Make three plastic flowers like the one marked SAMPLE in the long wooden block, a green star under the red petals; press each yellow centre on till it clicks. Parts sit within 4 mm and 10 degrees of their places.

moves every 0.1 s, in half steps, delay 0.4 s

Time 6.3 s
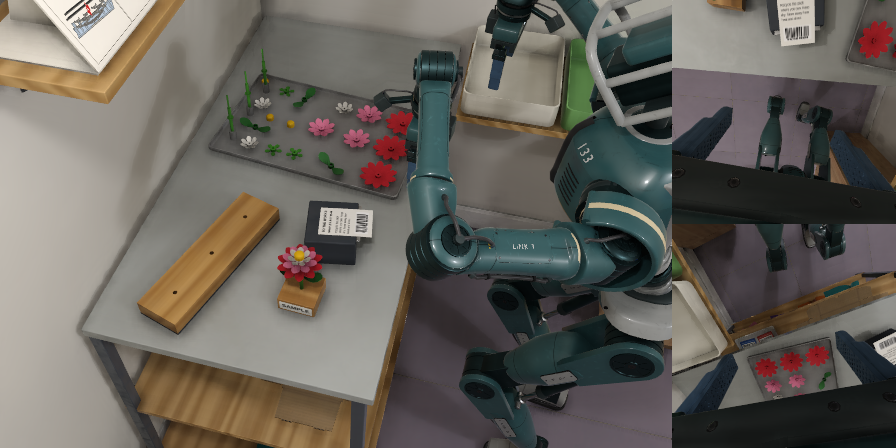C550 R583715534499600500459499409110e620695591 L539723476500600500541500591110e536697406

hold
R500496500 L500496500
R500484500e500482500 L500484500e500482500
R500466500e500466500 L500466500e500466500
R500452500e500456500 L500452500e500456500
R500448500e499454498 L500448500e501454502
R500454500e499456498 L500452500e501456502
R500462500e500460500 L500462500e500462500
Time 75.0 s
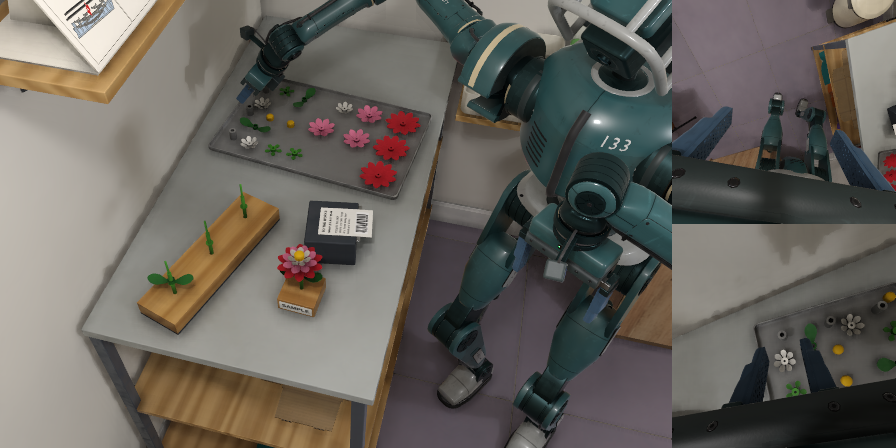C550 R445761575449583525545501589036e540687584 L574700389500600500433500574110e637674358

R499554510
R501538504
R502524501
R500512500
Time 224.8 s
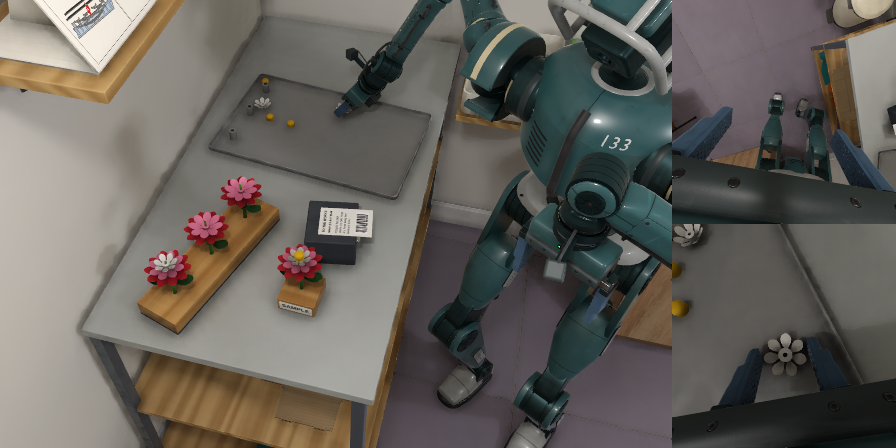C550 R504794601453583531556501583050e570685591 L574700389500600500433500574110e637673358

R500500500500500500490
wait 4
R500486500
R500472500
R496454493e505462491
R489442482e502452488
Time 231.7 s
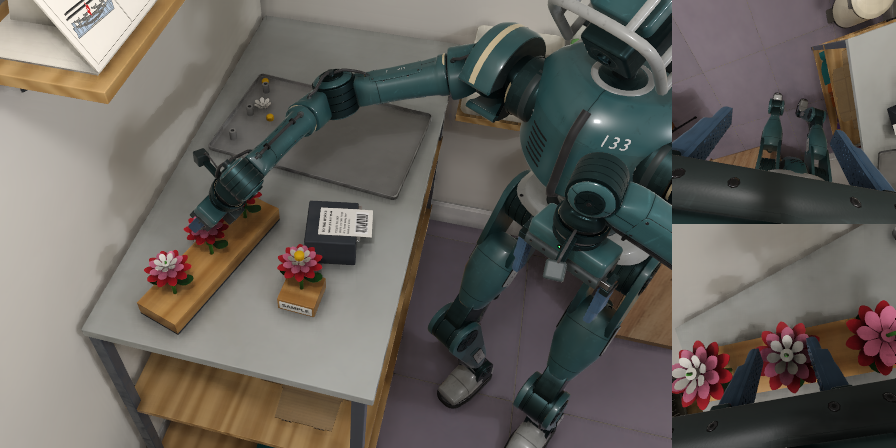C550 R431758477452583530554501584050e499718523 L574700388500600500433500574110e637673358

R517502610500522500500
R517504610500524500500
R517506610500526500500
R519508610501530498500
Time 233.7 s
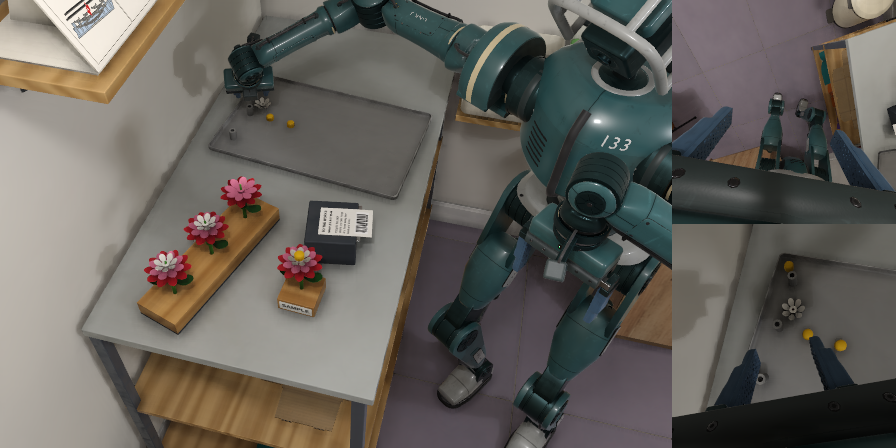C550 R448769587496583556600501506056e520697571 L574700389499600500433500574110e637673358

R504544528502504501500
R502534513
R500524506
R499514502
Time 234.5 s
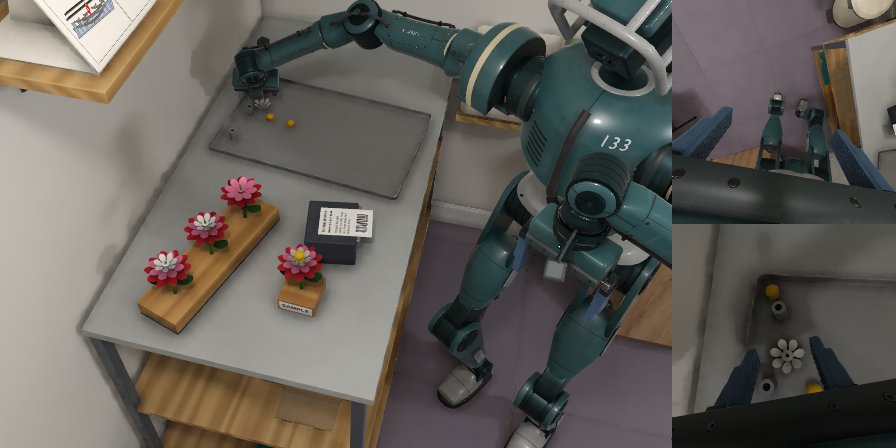C550 R452787607503582557600500494056e517707566 L574700389500600500433500574110e637673358

R501504502
R501506502500502500500
R500510500
R499512498
R500512500
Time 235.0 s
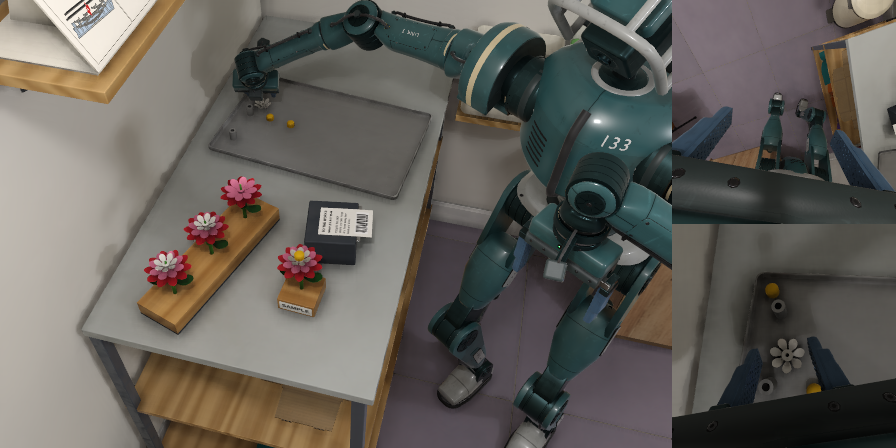C550 R452787607503582557600501494049e517708566 L574700389500600500433500574110e637673358

R500510500
R500510500
R500512500
R500512500
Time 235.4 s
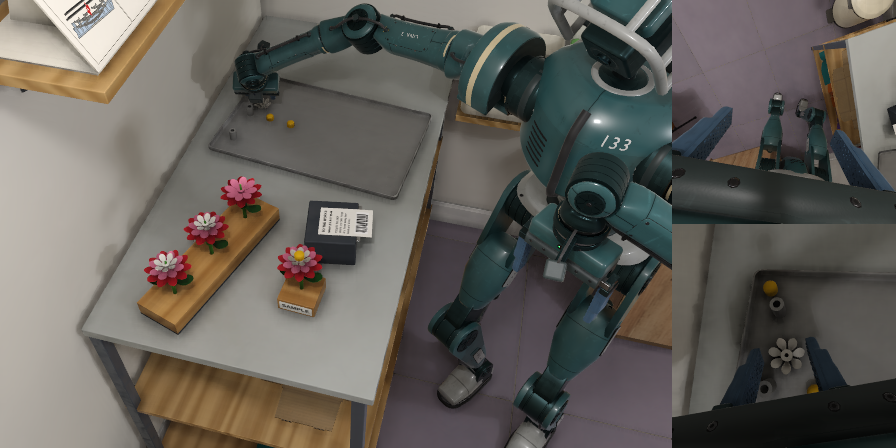C550 R452789607504582557600500493048e516710565 L574700389500600500433500574110e637673358

R500512500
R500512500
R500512500
R500510500
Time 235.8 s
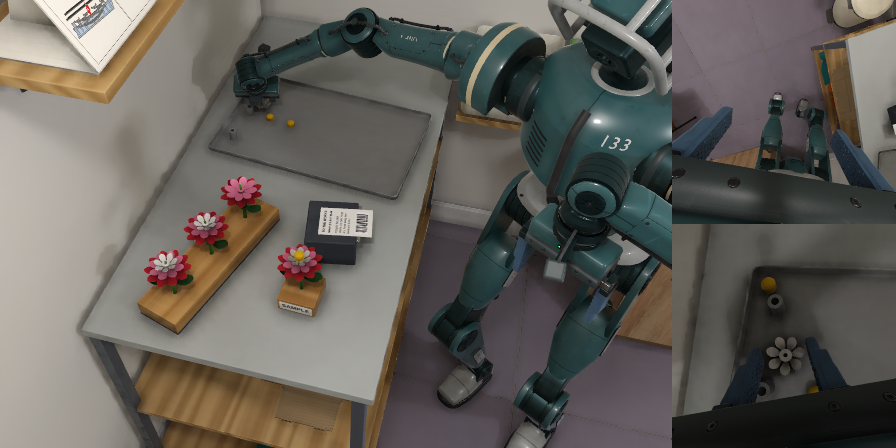C550 R452792607504582557600500493048e516711564 L574700389500600500433500574110e637673358

R500508500
hold
hold
R498500499500500500460
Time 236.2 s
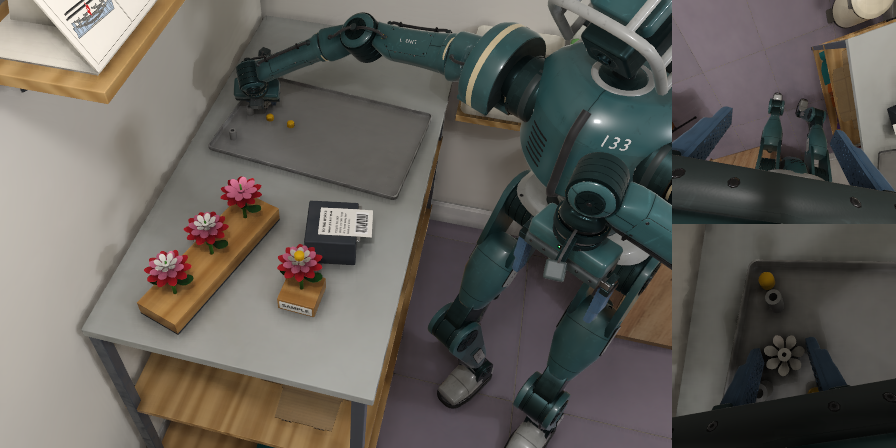C550 R452794607504582557600500493048e515714563 L574700389500600500433500574110e637673358

R498500499500500500460
R500500500500500500460
R500500500500500500490
R500500500500500500490
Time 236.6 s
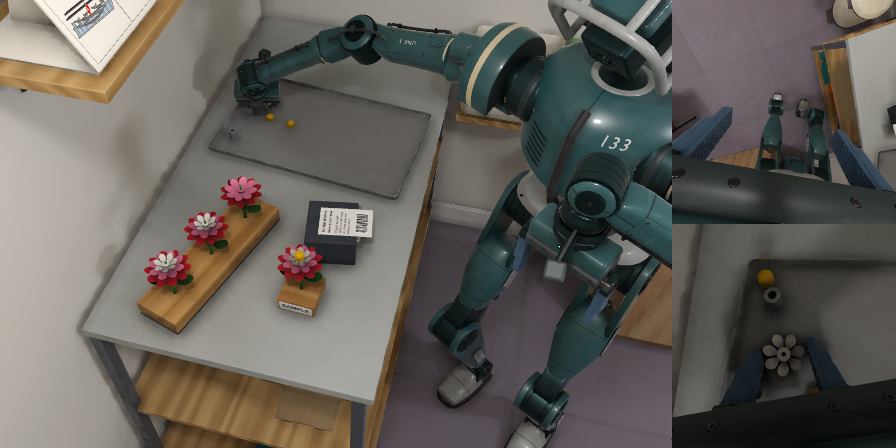C550 R452795607504582557600500493048e515714563 L574700389500600500433500574110e637673358

R500500500500500500490
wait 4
R500486500
R501470498
R500450492500496500500
R499438481500492500500
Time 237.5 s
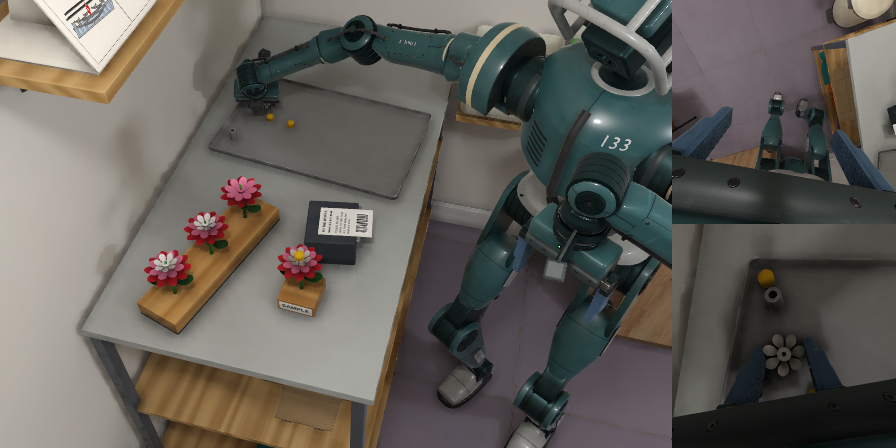C550 R452795607504582557600500493043e515715562 L574700389500600500433500574110e637673358

R500428460498486499500
R498426437498480499500
R498430418498476499500
R495440406500472500500e523466522
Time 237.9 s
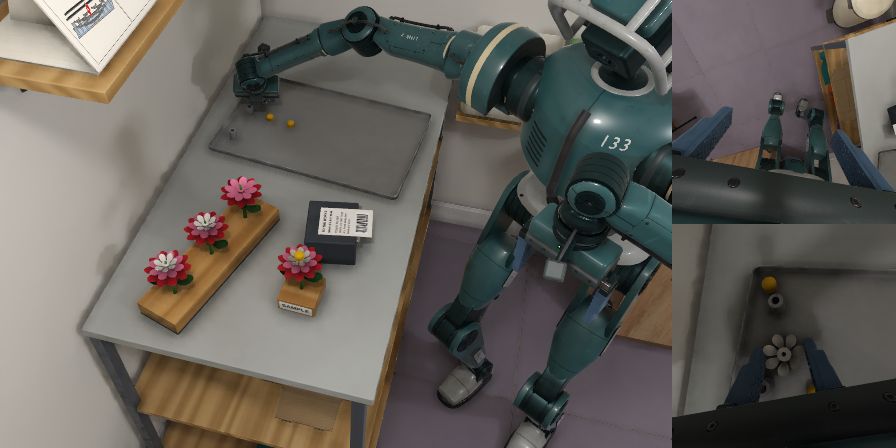C550 R451789606503582557600501494043e516709566 L574700389500600500433500574110e637673358

R493452400501468498500
R494460396499464498500
R497468394499462498500
R495470394500464500500
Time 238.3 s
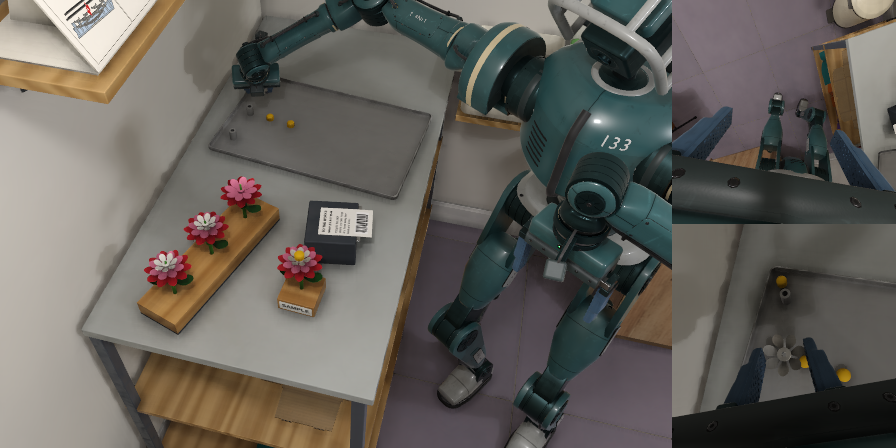C550 R451774594495583556600501508043e521695572 L574700389500600500433500574110e637673358

R493474393500464500500
R493478393498462499500
R493482391498462499500
R496484390500464500500
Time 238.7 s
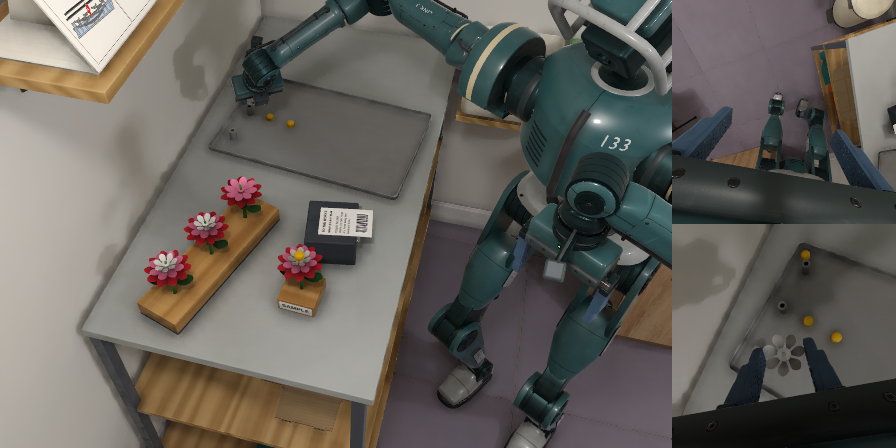C550 R450764572481583553594500534043e524692574 L574700389500600500433500574110e637673358

R494488388500466500500
R494490388500466500500
R495492386500468500500
R496494388500472500500
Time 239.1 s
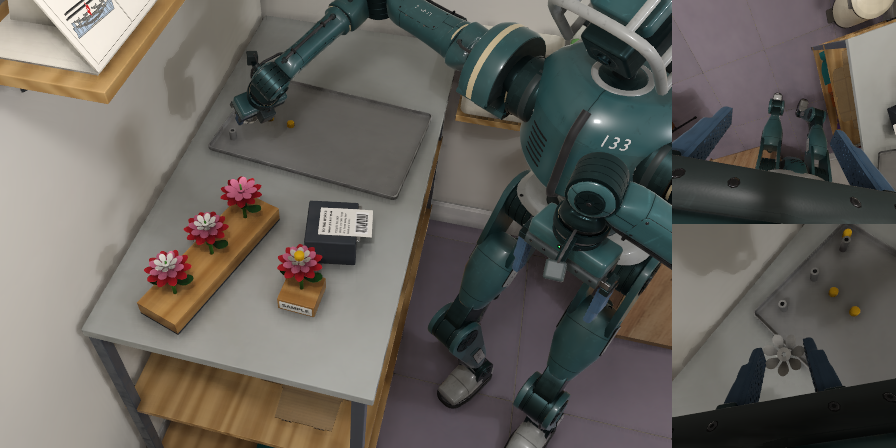C550 R449758546465583545579501561043e521696572 L574700389500600500433500574110e637673358

R495500398500478500500
R496502411500484500500
R498506432500490500500
R498508451
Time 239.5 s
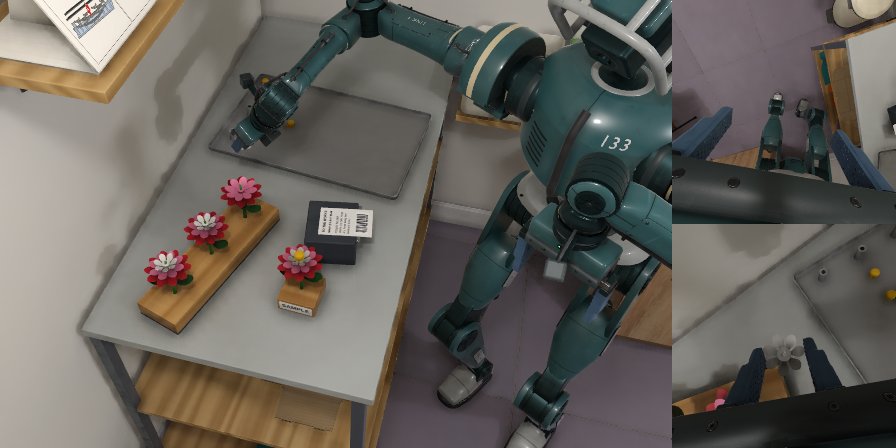C550 R448756525456582536564501577043e516702566 L574700389500600500433500574110e637673358

R500510471
R501508484
hold
R500502500
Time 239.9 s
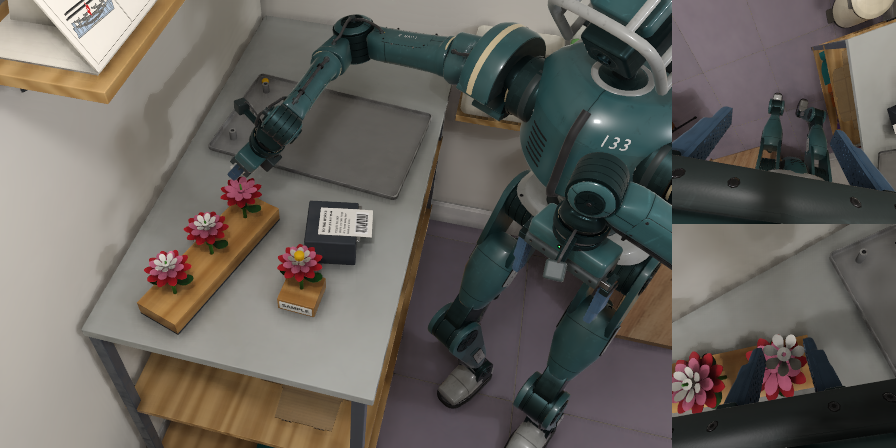C550 R447756505452582530554500584043e509712554 L574700389500600500433500574110e637673358

hold
hold
hold
R498502499
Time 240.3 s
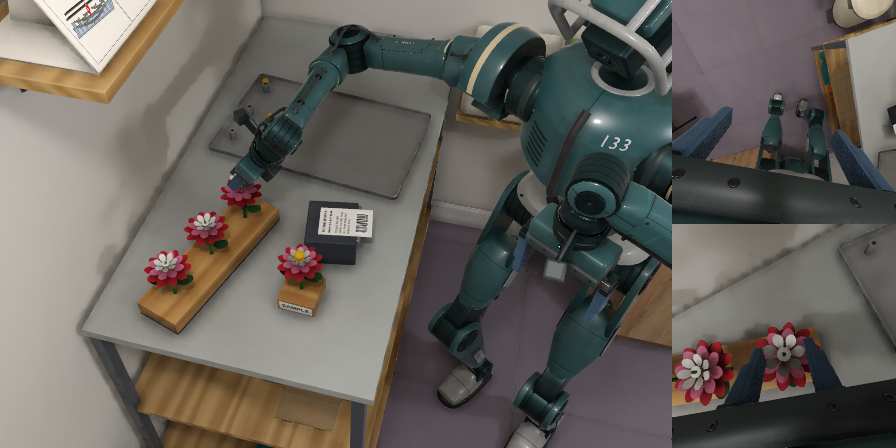C550 R447757502452582530554500584043e508713553 L574700389500600500433500574110e637673358

R498504499
R499508498
R501508498
R500508500
R500510500
R499510502
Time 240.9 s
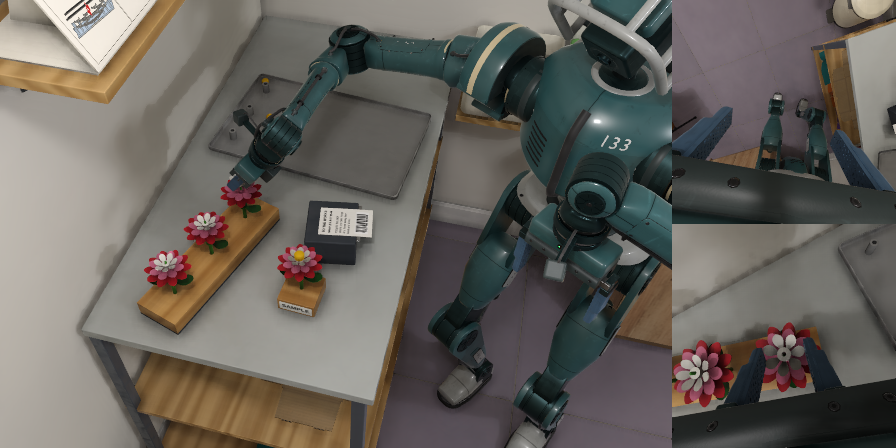C550 R447758502452582530554500584043e508714552 L574700389500600500433500574110e637673358

R500510500
R500510500
R500510500
R500506500
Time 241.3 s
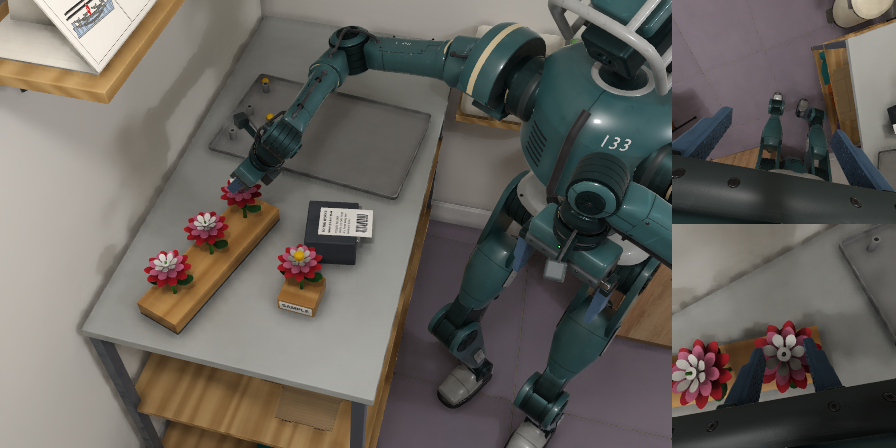C550 R447760502452582530554501584043e508714552 L574700389500600500433500574110e637673358

R500502500
hold
hold
R500500500500500500514
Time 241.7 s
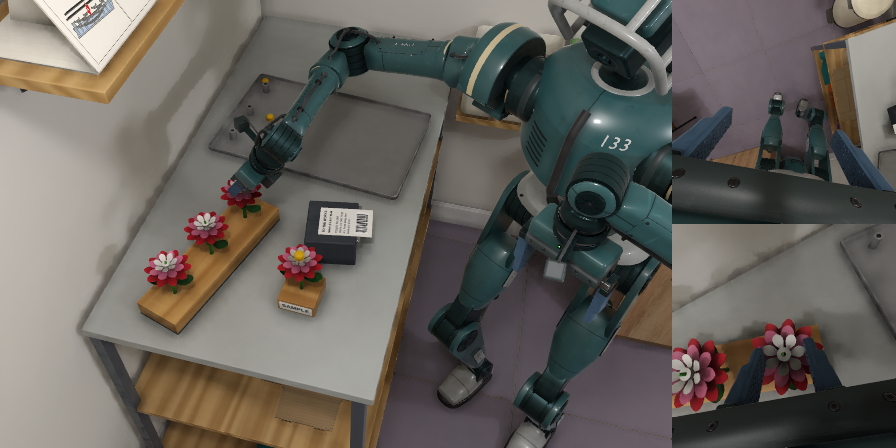C550 R447762502452582530554500584043e508714552 L574700389500600500433500574110e637673358

R500500500500500500507
hold
hold
R500490500
R500474500
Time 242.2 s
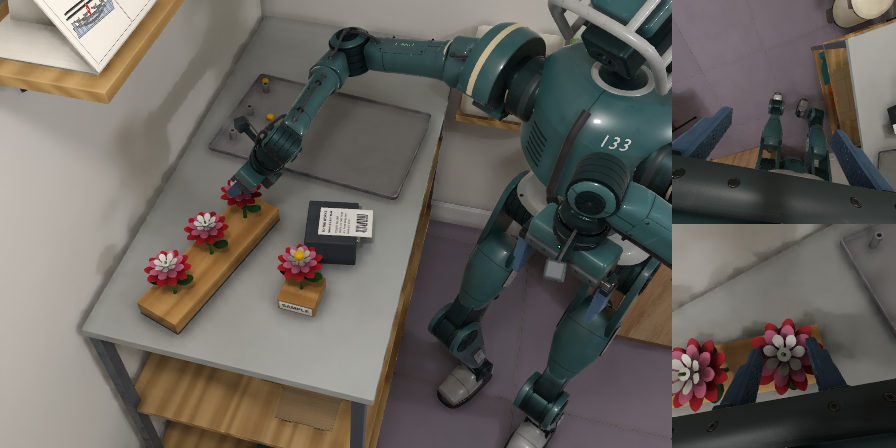C550 R447762502452582530554500584053e508715552 L574700389500600500433500574110e637673358

R504464516
R512468543
R518480572
R522492592
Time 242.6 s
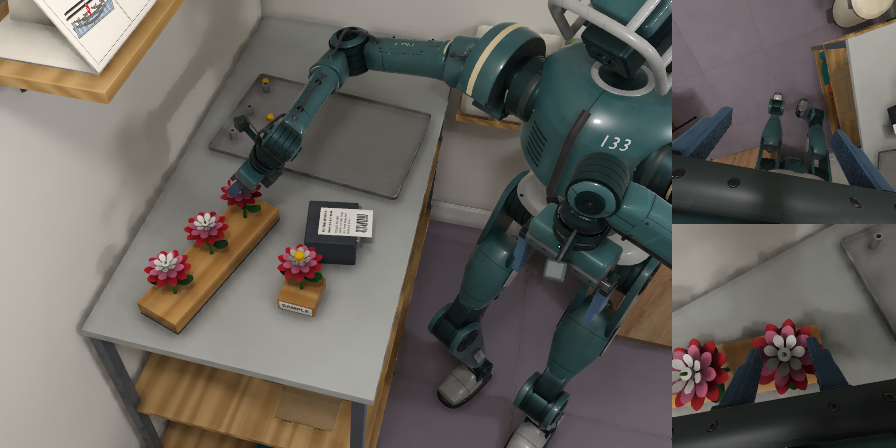C550 R447761502452582530554500584050e508714552 L574700389500600500433500574110e637673358

R526500600
R527506602
R527510602
R525512602e561426541
